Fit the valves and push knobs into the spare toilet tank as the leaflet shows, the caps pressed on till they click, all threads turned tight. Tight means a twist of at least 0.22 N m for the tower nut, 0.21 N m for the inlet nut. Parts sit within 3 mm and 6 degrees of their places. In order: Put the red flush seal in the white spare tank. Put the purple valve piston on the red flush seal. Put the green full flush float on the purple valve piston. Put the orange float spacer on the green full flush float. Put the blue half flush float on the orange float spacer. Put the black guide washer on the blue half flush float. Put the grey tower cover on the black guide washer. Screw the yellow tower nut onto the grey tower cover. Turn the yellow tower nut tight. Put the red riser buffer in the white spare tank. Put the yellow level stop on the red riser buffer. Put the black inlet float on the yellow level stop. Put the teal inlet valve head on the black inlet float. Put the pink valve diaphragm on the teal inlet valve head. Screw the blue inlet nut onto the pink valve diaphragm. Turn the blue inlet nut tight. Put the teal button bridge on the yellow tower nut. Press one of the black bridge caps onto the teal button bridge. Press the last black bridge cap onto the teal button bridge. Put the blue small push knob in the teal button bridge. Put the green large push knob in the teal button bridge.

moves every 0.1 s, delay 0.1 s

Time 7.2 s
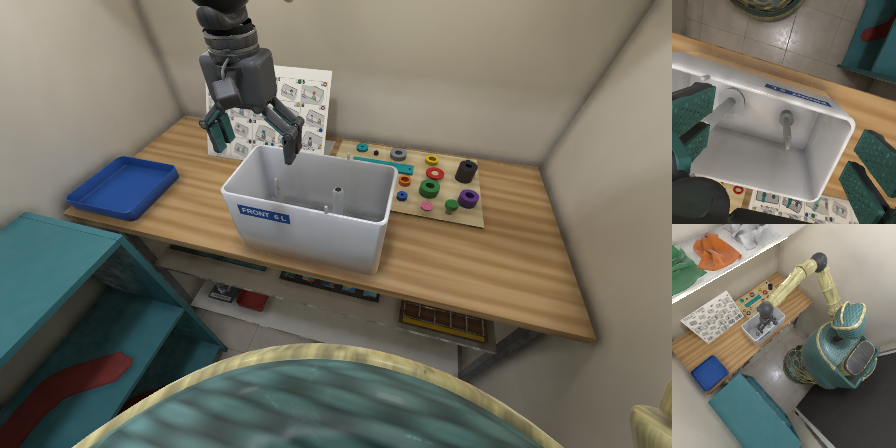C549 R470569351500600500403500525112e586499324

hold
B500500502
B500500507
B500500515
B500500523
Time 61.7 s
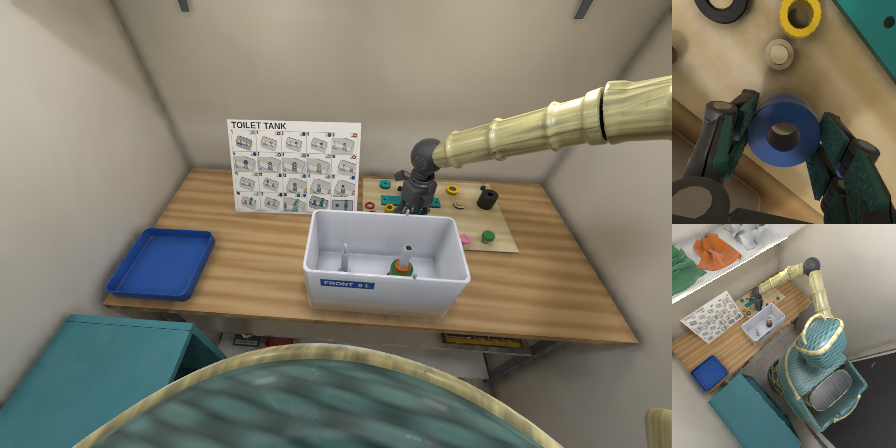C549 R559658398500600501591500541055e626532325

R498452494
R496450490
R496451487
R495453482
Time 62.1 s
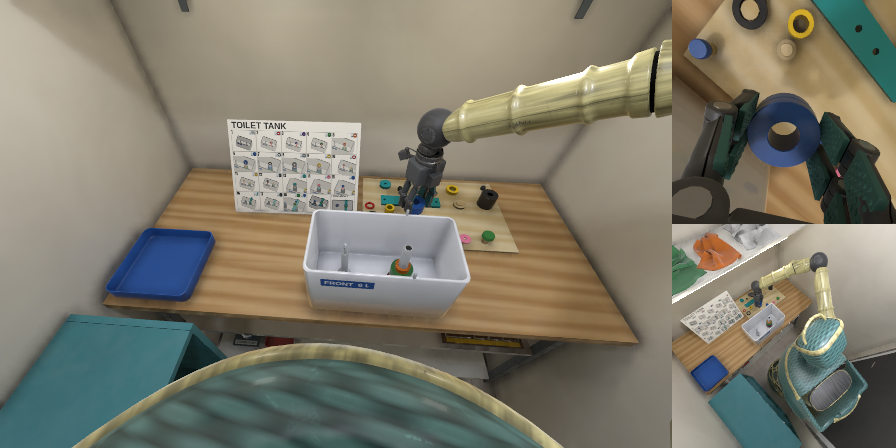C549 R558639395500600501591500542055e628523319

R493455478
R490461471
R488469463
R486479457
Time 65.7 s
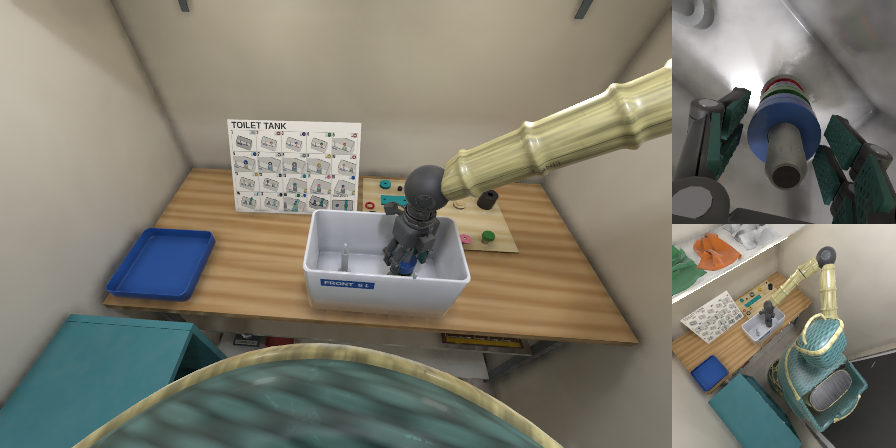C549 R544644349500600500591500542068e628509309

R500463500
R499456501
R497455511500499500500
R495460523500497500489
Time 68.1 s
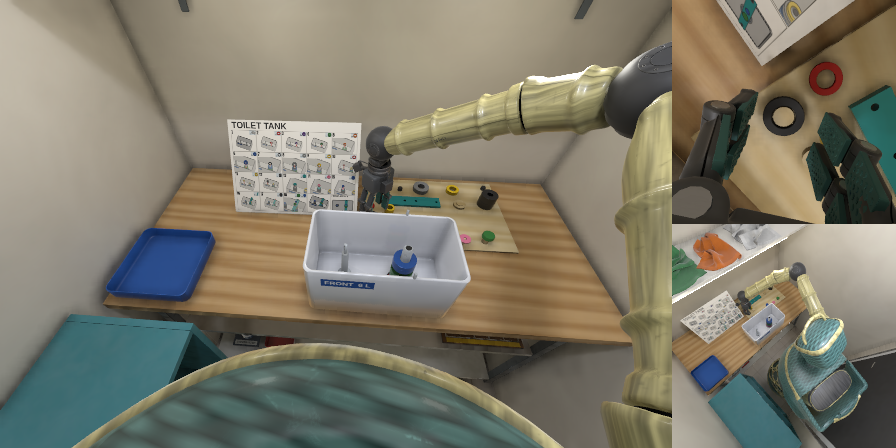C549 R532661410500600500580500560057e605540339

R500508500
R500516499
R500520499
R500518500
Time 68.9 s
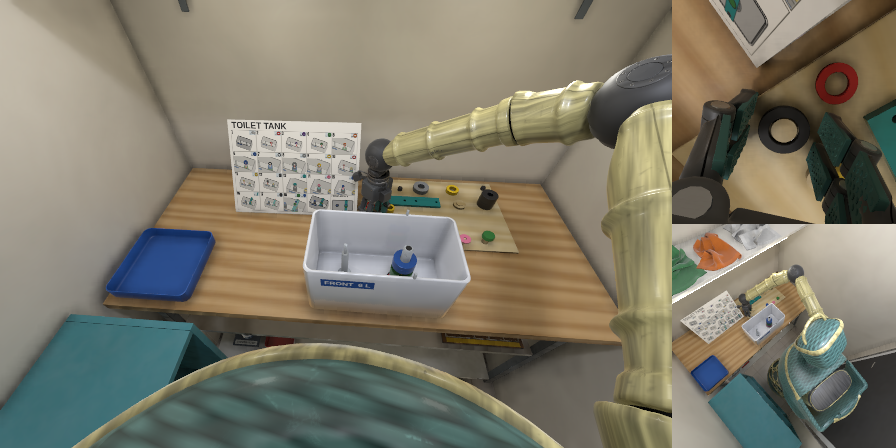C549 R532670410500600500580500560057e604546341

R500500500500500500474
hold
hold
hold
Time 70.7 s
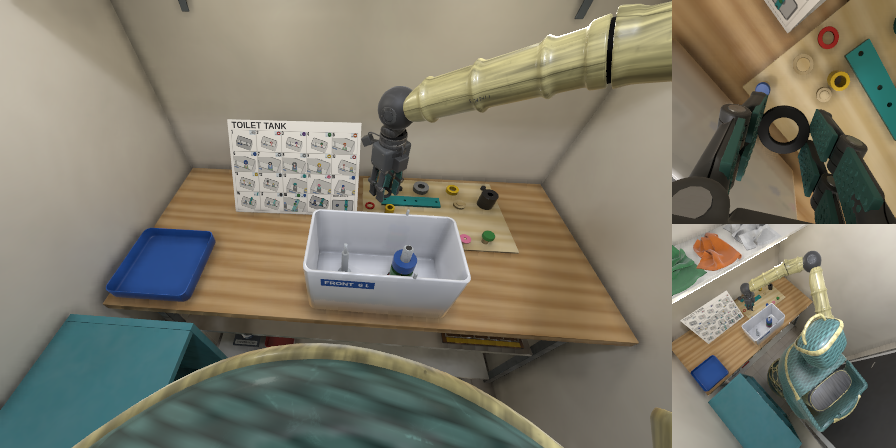C549 R535627392500600501586500552041e617513320

R509482451499504500500
R510490448499504500500
R510496447499504500500
R510500446499504500500
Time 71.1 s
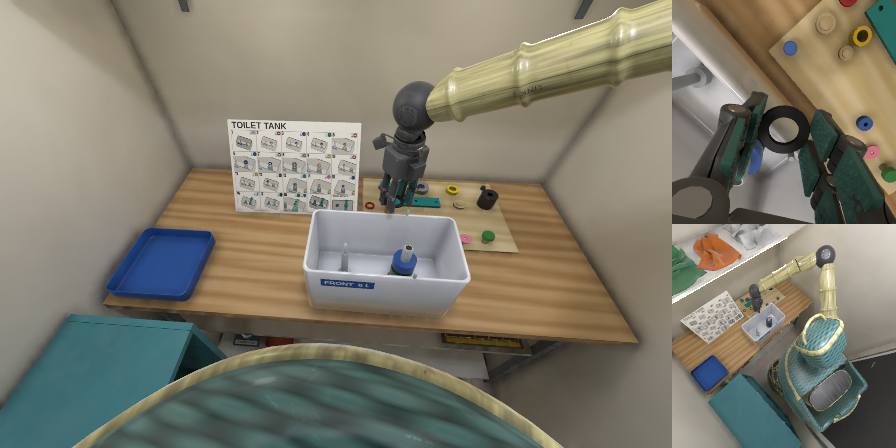C549 R540620371500600501588500547041e626504306

R510505450499504500500
R509512457499504500500
R506518470
R502520485
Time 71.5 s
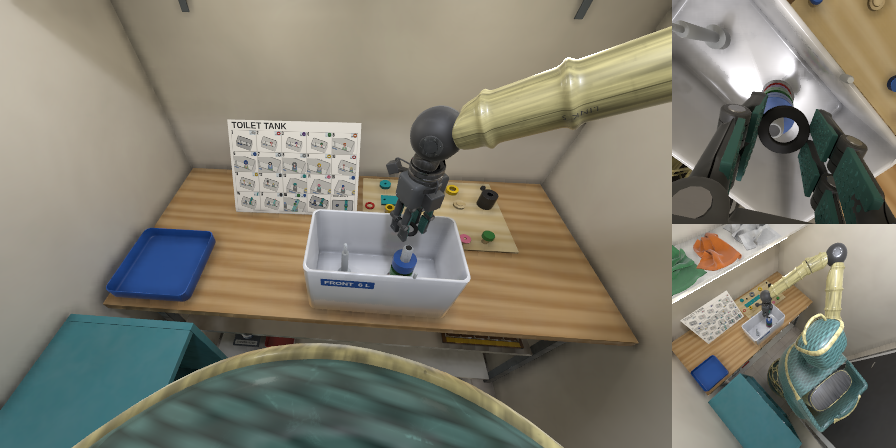C549 R544623351500600501591500542041e631501299

R500516495
R500508499
R500501499
hold
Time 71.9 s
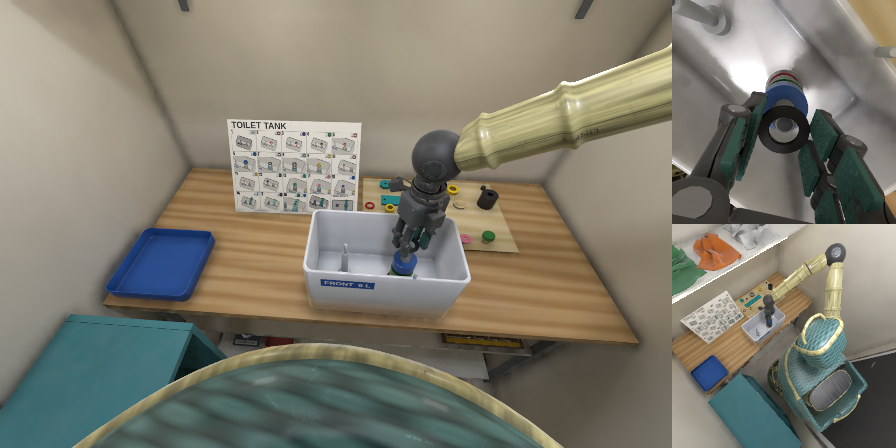C549 R544628349500600500591500542041e631502300

hold
R499505501
R500510501
R500512500
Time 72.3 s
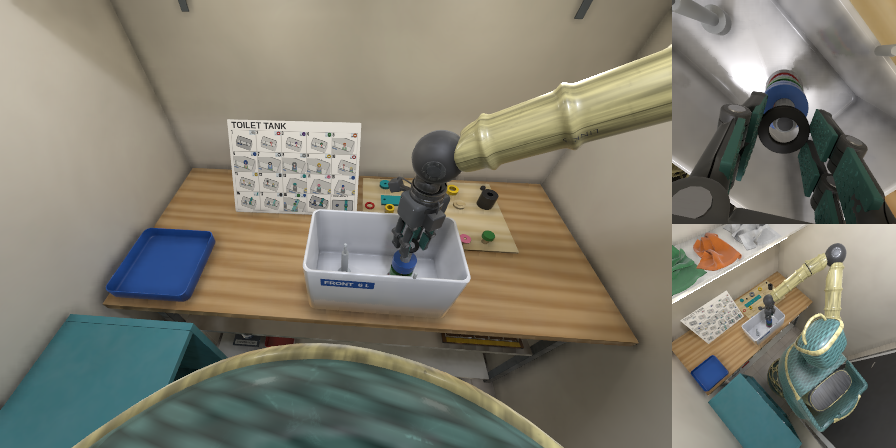C549 R544630349500600500591500542041e630503302

R500512500
R500516499
R500519500
R499519500
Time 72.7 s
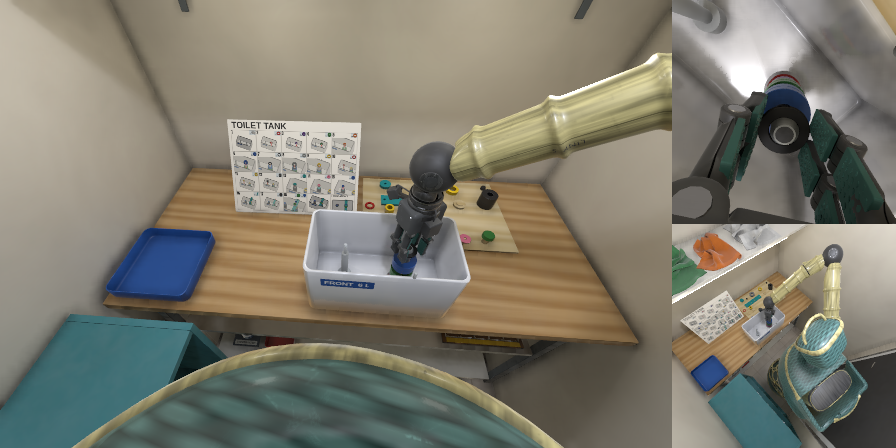C549 R545636349500600500591500542041e629506306

R500515500
R500508500
hold
hold
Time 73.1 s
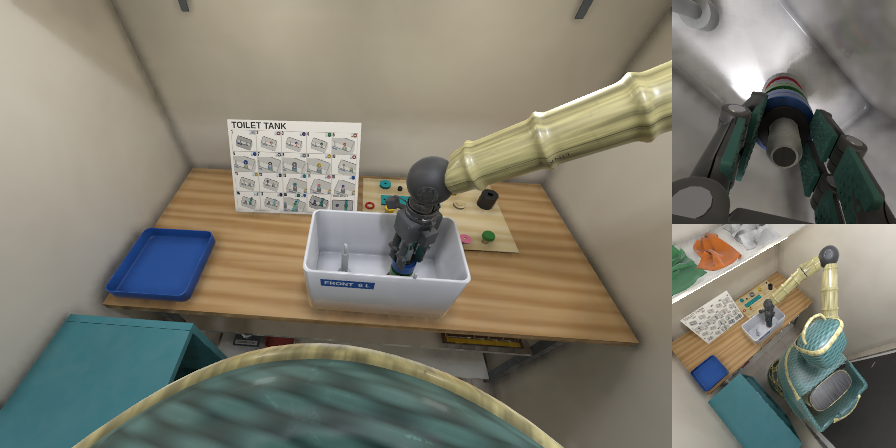C549 R545641349500600500591500542041e628507308

R499500500500500500513
hold
hold
hold
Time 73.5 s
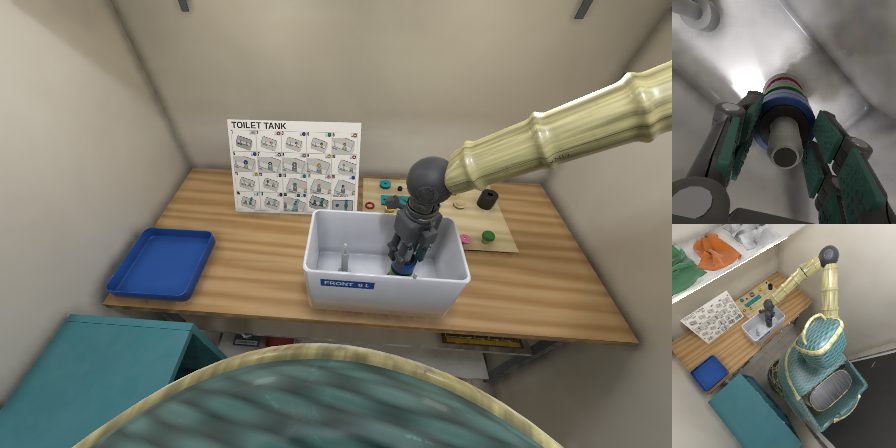C549 R544641349500600500591500541054e628507308

R500493500
R500480500
R500468500500498500500
R501460502500495500500
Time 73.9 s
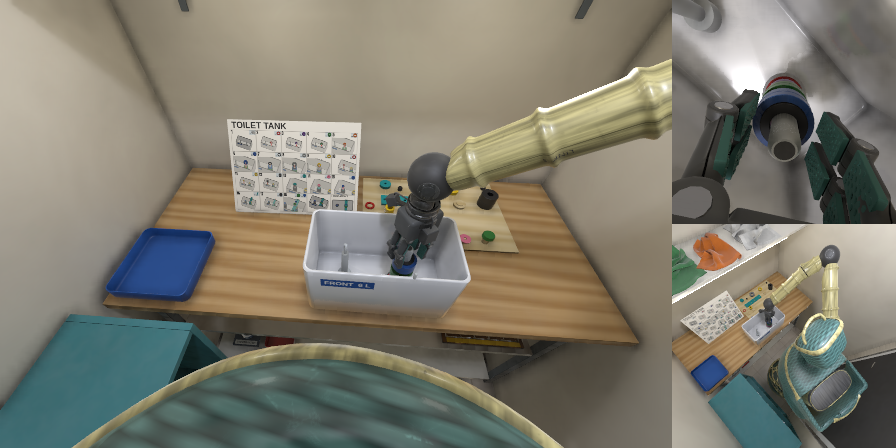C549 R544636349500600500591500542054e630504303

R502463508500490500500
R505471516500485500500
R508481523499482500515
R510489528499481499500
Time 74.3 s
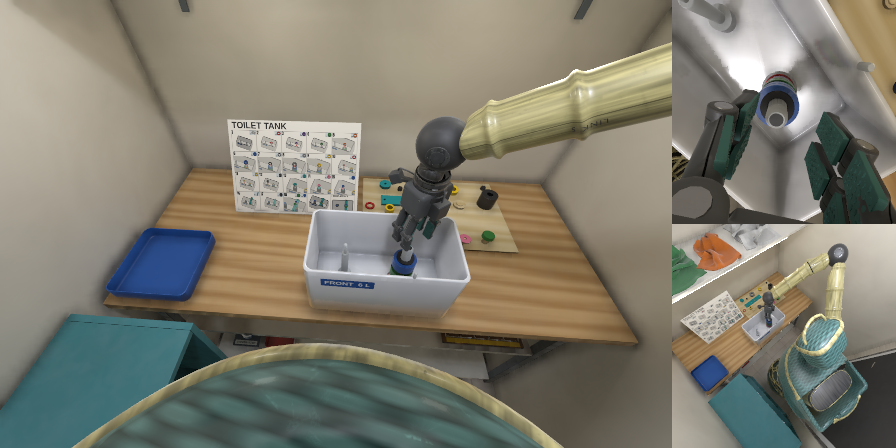C549 R546622353500600501584500554054e634502298

R511496530500481499500
R511499530500481500500
R511500530500481500500
R511501531501481500500
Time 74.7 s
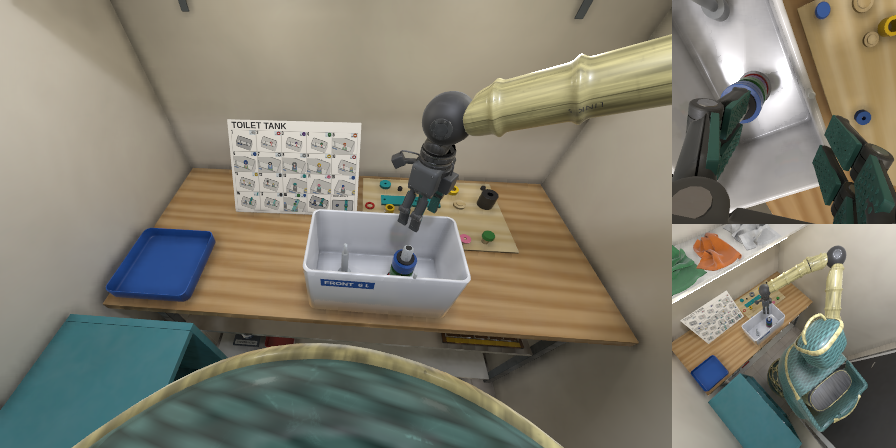C549 R550619365500600500565500576069e637509301

R511502531501481500500
R510502531500481500500
R511504530500481500500
R511505530501481500500
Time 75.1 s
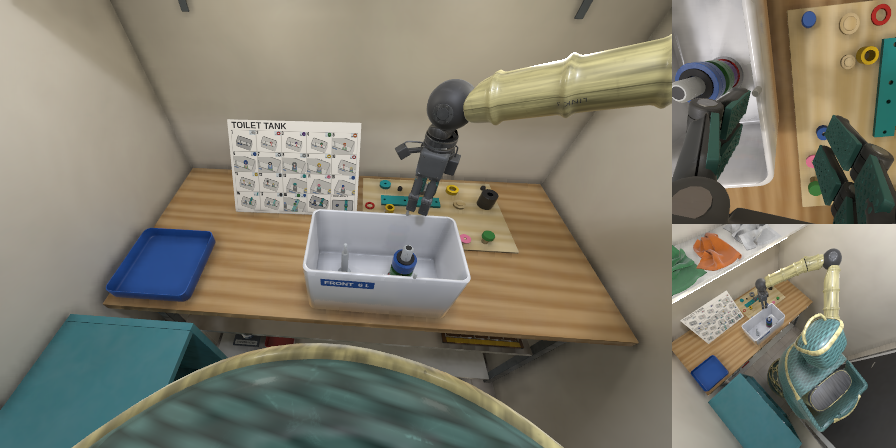C549 R556620380500600499538501593069e639518306

R511506530501481499500
R510508529500481499500
R509510529500481500500
R510511529501481500500
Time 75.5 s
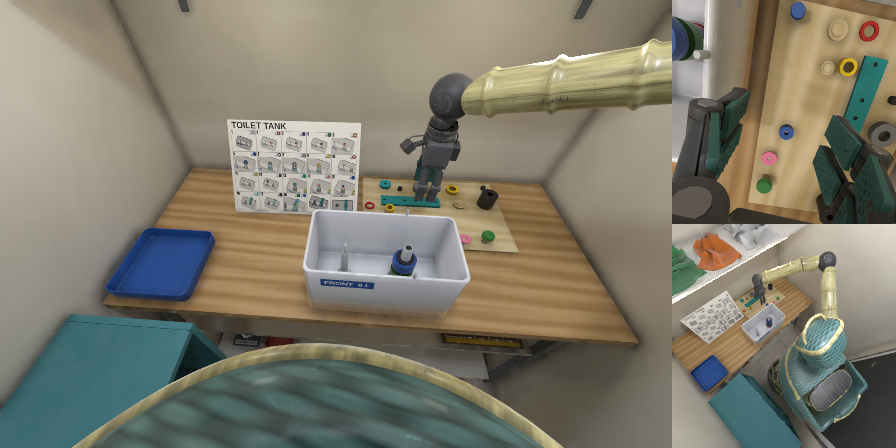C549 R560623393500600499510501600069e638525312

R511512529501481500500
R510512528501481500500
R509513528501481500500
R509514528500481499500
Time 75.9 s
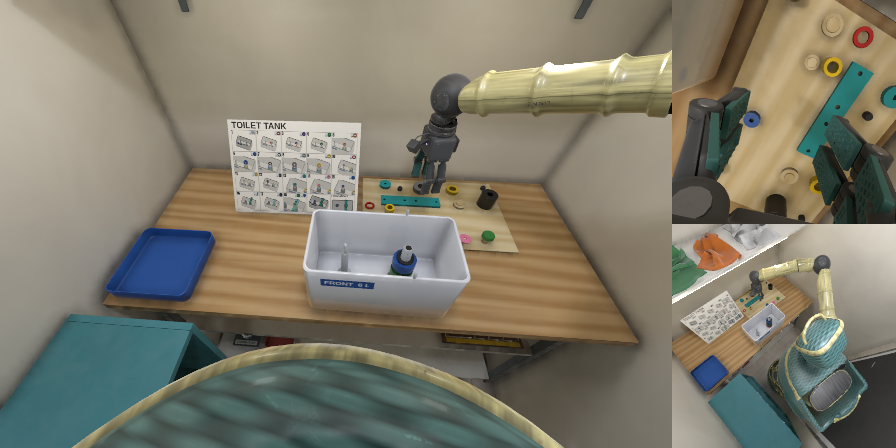C549 R565628405499600500481500598069e636534318

R510514528500481499500
R510514527501481500500
R510513527501481500500
R510513527501481500500
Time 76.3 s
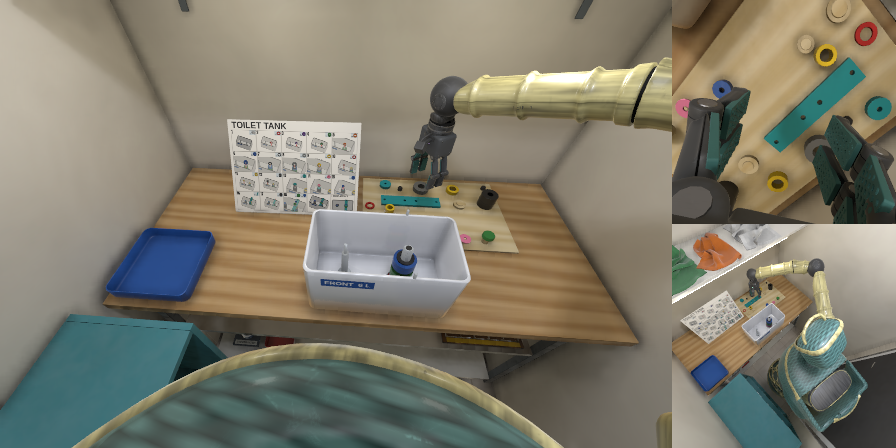C549 R569634418500600500454500589069e633542323

R509513528500481500500
R510514528500481500500
R510514528501481499500
R509515527501481499500
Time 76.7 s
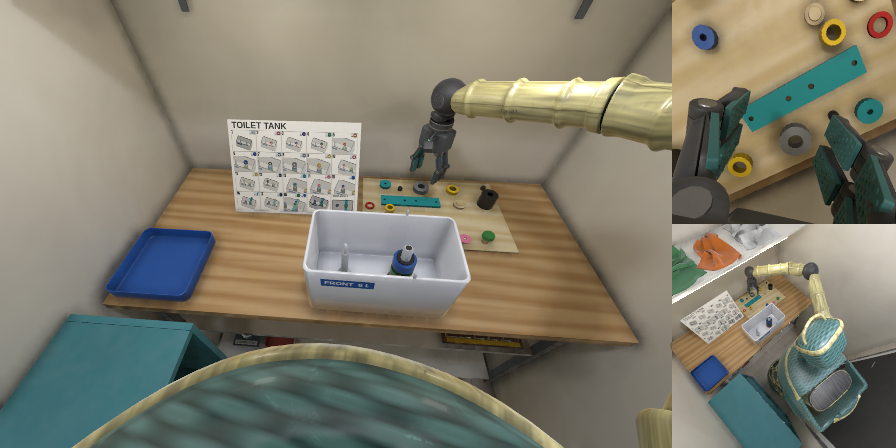C549 R573640428499600499433500574069e630549328

R509516526501481500500
R508518524501481500500
R508523521501483499500
R506527519501486499500
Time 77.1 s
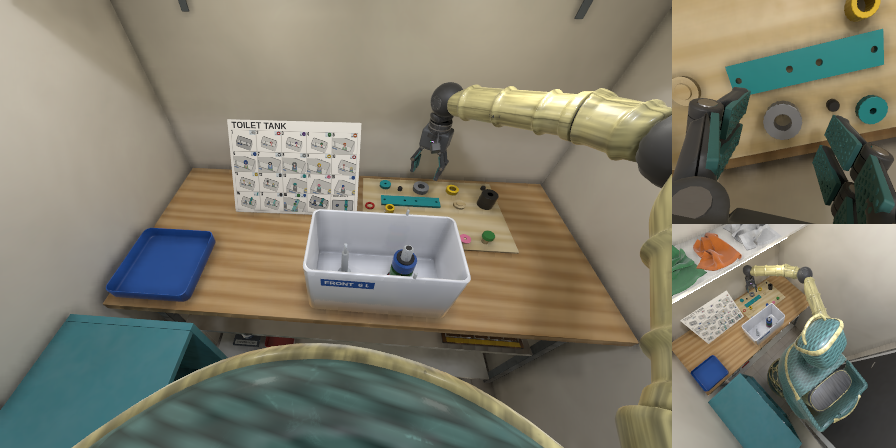C549 R577647440499600500415500552069e624558334

R504528514500491500500
R502525508
R501518503
hold
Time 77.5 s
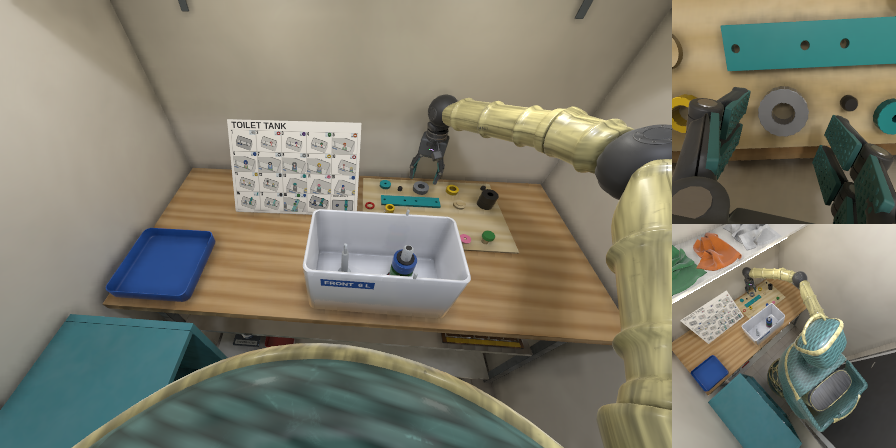C549 R579660446500600499408500540069e619568338

hold
hold
hold
R500510500
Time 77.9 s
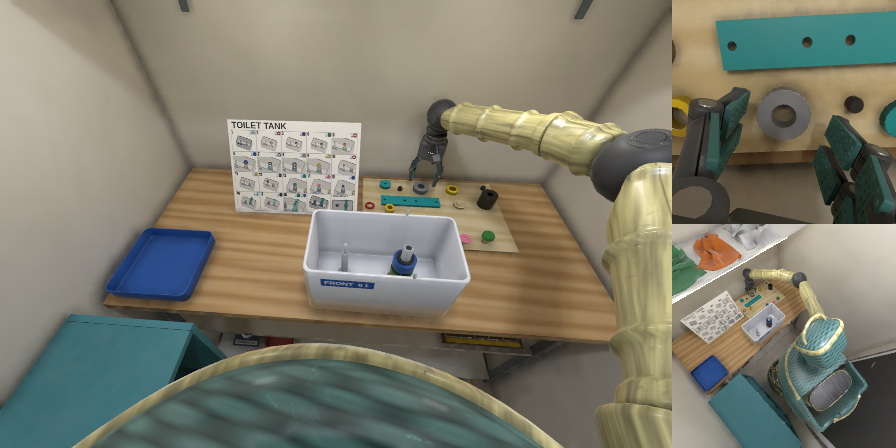C549 R579660446500600500408500540069e619569338

R499520500
R499525499
R499521500
R499513500
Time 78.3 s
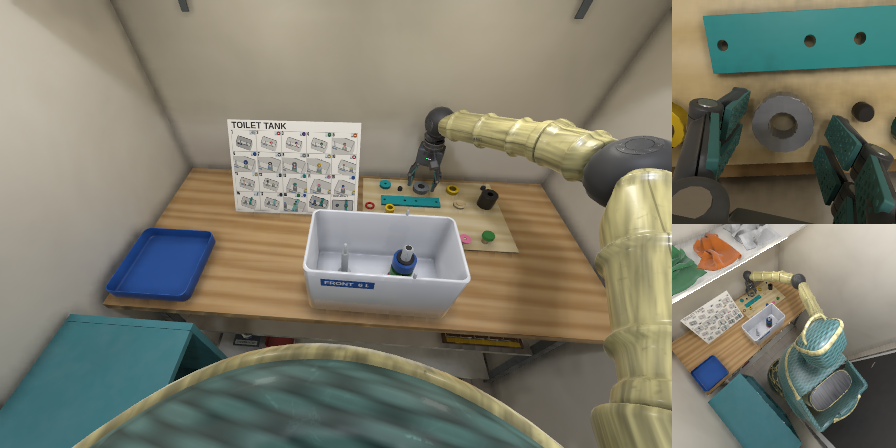C549 R579668446500600499408500540069e618574339

R499506500
R500501500
hold
R500499500501500500474
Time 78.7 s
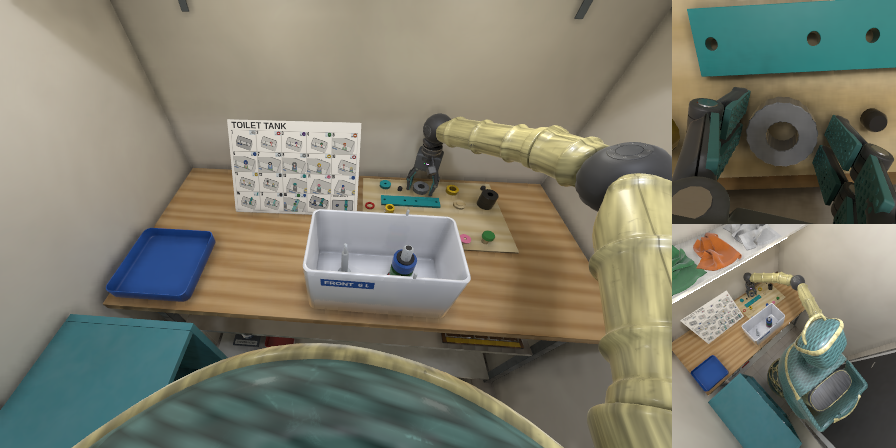C549 R579671446500600500408500540069e618575339

hold
hold
hold
R500498500
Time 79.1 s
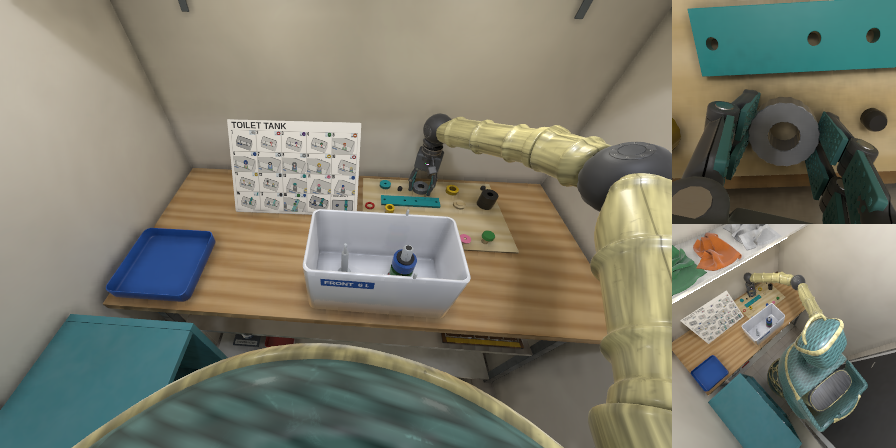C549 R579671446500600501408500540053e618575339

R500488499
R499477499
R499466498499503500500
R498462496499506500500
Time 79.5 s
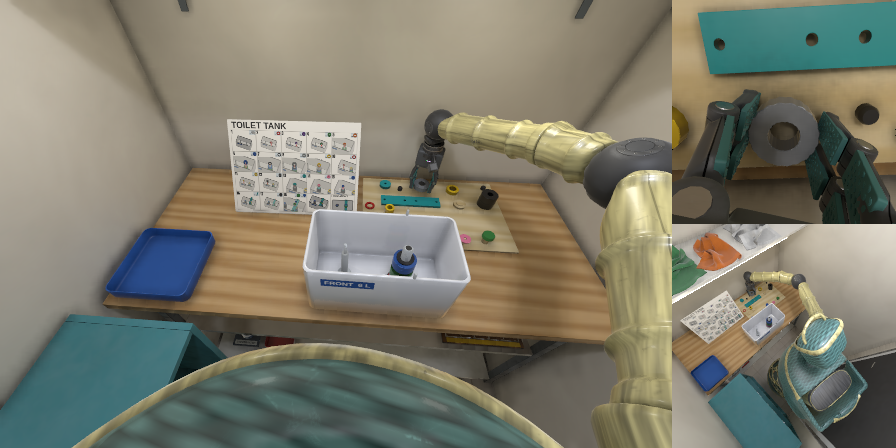C549 R579665446500600501409500540053e619570338

R497463493500511500500
R495469487500516500500
R494474482500519500500
R493477479500519500500e511474489
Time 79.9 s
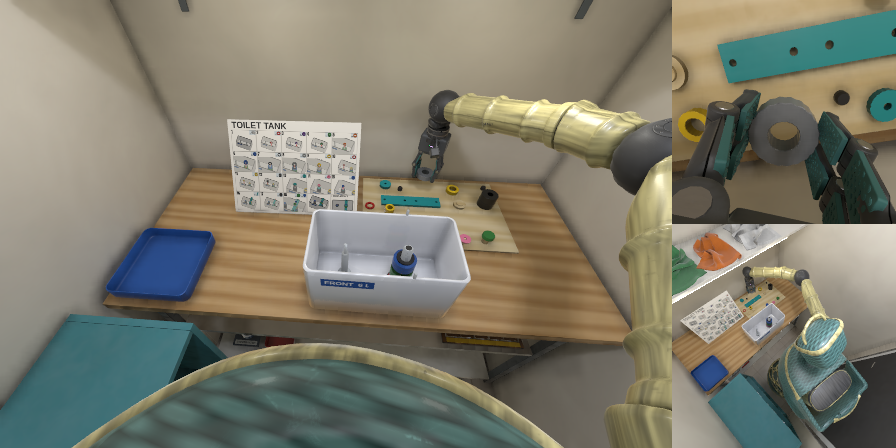C549 R577650442500600501418500557053e624559334

R491480476499519500500
R490482474499519501500
R490484473500519501500
R490485473500519500500
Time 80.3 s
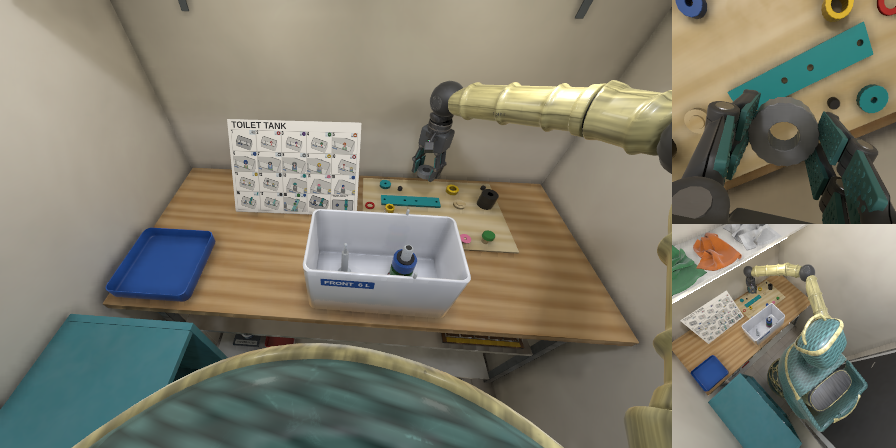C549 R574641431500600501438499578053e630548328

R490486472499519500500
R489486472499519501500
R489486472499519501500
R490487472499519500500
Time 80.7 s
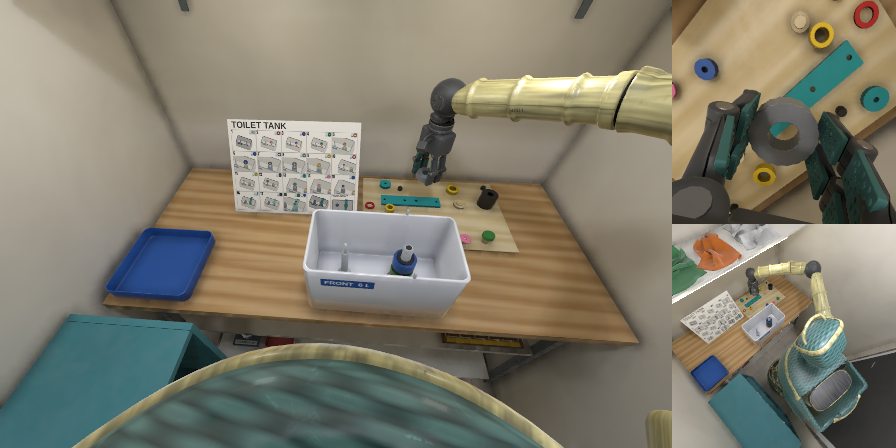C549 R570635419500600501462499593053e634540322

R490486473500519500500
R489486473500519500500
R489486472499519500500
R489486472499519500500
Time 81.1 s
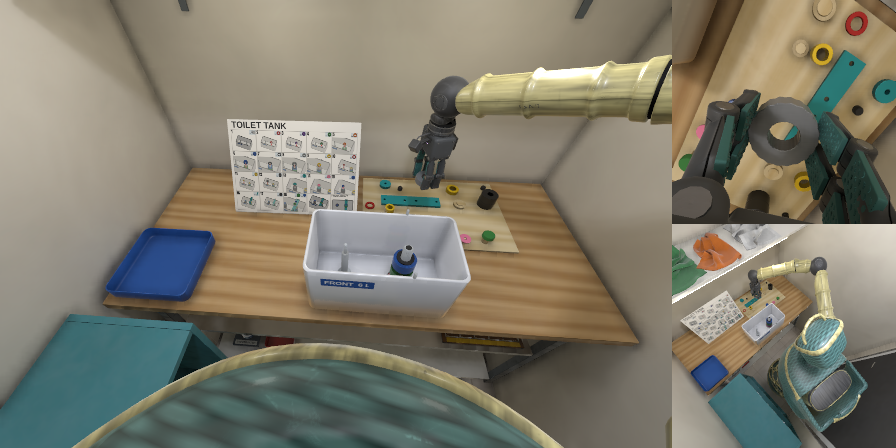C549 R565629407500600501490499600053e636532317

R490486472500519500500
R490487472500519501500
R489488471499518501500
R489490471499518500500
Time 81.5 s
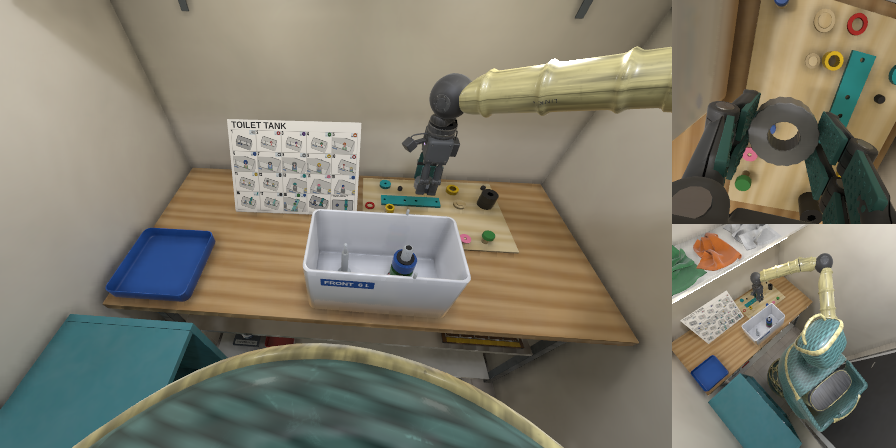C549 R561624395500600501519499598053e638524311

R489492471500519500500
R488492471500519500500
R488494470499519500500
R488495470499519500500
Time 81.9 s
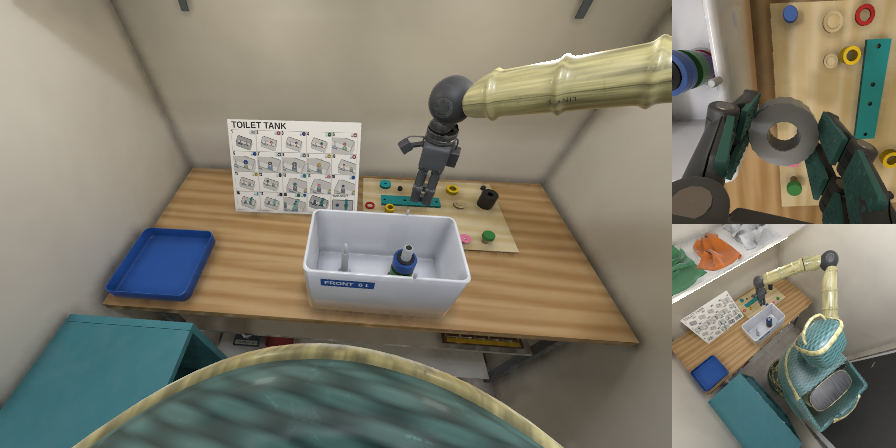C549 R556620382500600501545499589053e638516306

R488497470500519500500e497481489
R489498469500519500500e496482489
R488499469499519501500e496483490
R489500469499519501500e495484491
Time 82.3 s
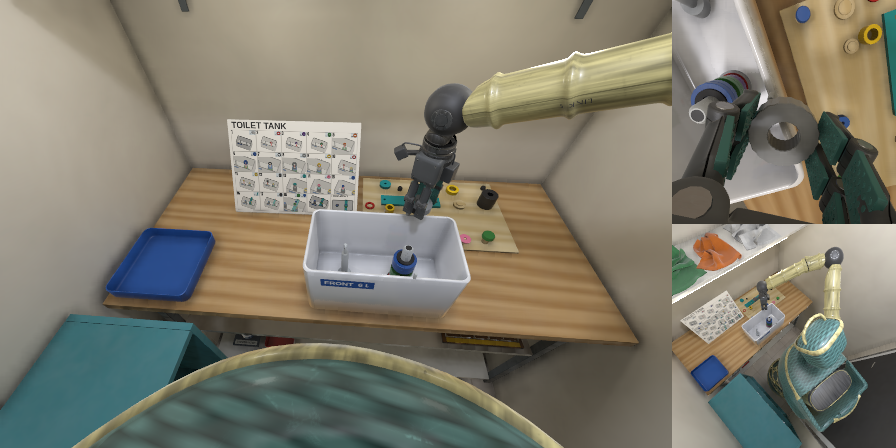C549 R551619369500600501569499572053e636508301

R489501470500518500500e494484491
R488502470500518500500
R489506471499517500500
R490512474499514500500
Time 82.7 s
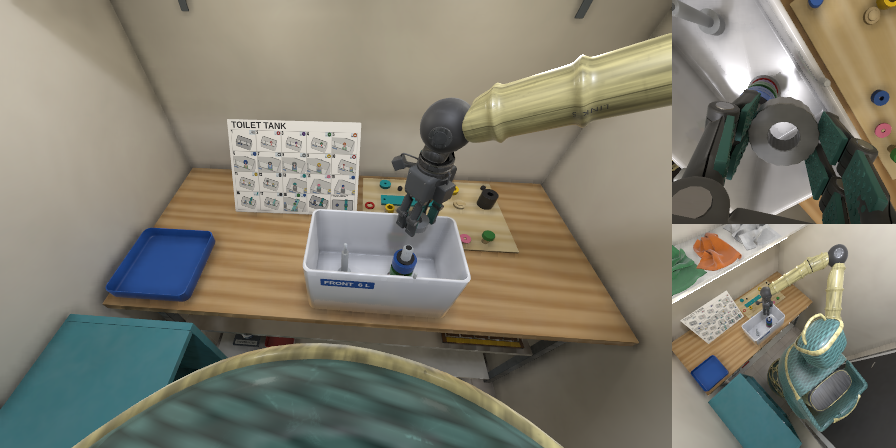C549 R547620355500600501586500551053e633501298

R493516482500508500500
R496517491500503500500
R499511497
hold
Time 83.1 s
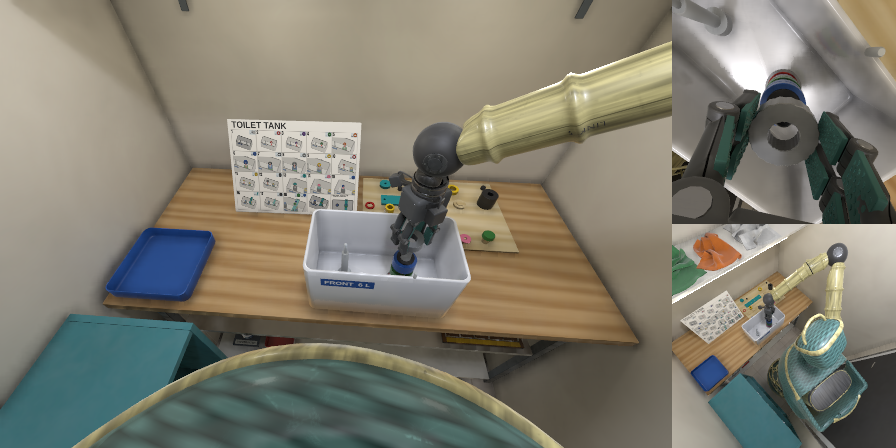C549 R544627349500600500591500541053e631501300

hold
hold
R499505500
R500510500
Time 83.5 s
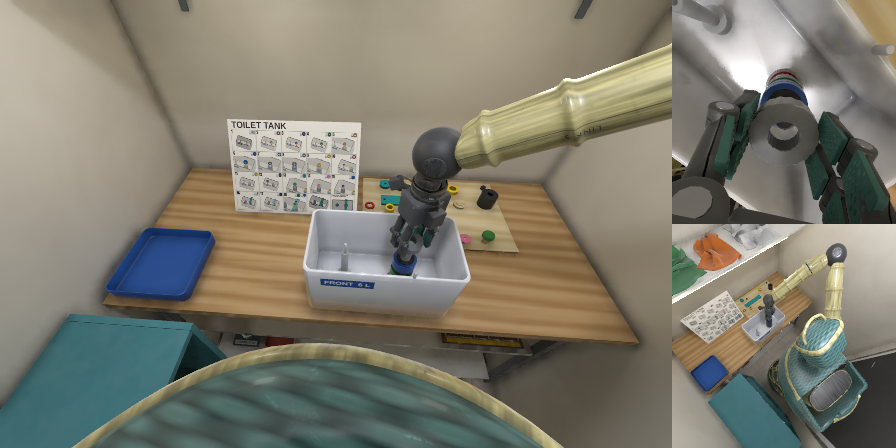C549 R544627349500600500591500541053e631501300

R500512500
R500512500
R500515500
R499519500
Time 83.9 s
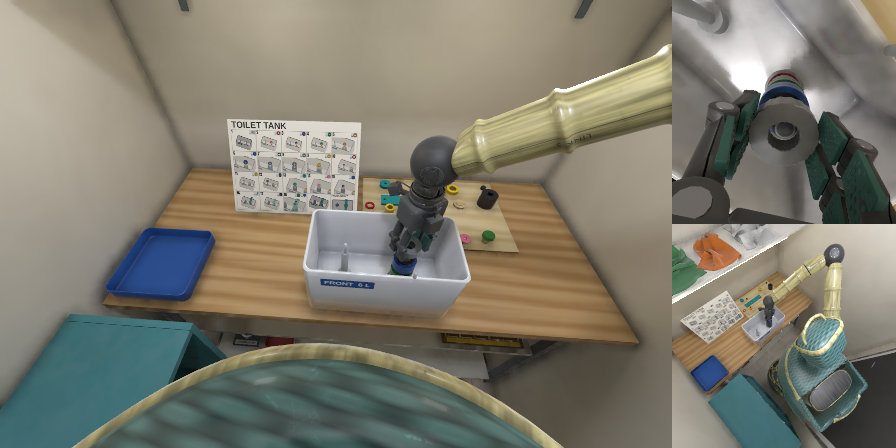C549 R544632349500600500591500541053e630503303

R499518500
R500515500
R500508499
hold
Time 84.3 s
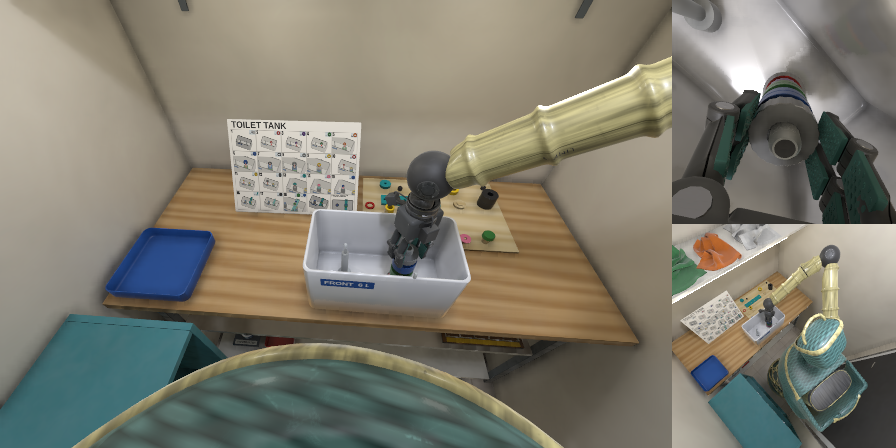C549 R544640349500600500591500542053e628506307

hold
R500501500500500500513
hold
hold
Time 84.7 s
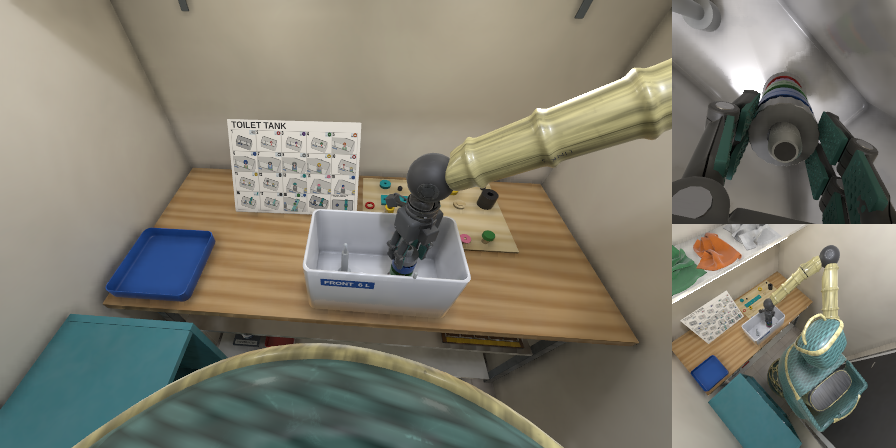C549 R544640349500600500591500542053e628507307

R499500500
R499497500
R499486500
R500473501
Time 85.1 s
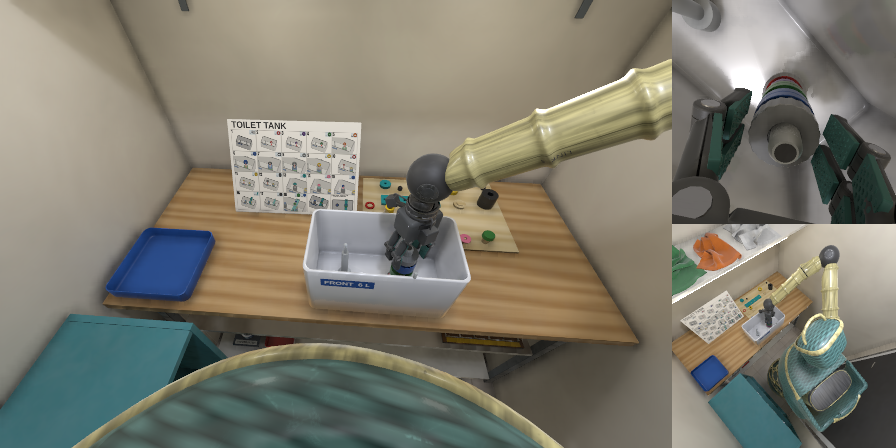C549 R544639349500600500591500541066e629506306

R503460504500496500500
R507456511500491500491
R517466525500487500500
R526481539500483500500
